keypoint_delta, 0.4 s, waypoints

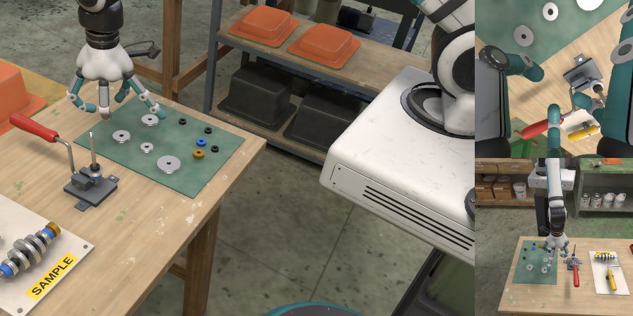R -201 572 787, 1 100 -1, -47 0 -88, 49, tips 0 -32 133, 108 -35 133, 19 26 133, -19 26 133, -111 -36 131. Base. Camera 709, 8 65 76, 99 -12 0

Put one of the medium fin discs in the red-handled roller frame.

R507607572491499500506499503t500500500i503499497m500500500r500500500l497499497 B500500500
